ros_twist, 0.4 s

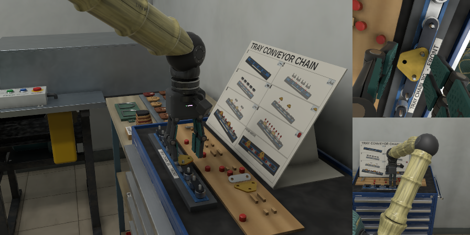R 717 -169 1027, 0 0 -100, -99 -12 0, 48. Camera 568 -935 1400, 15 92 -35, 99 -17 -1

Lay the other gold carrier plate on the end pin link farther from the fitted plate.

twist: {linear: {x: 0.086, y: -0.073, z: 0.083}, angular: {x: 0.00, y: -0.01, z: 0.03}}
gripper: {position: 0.067}
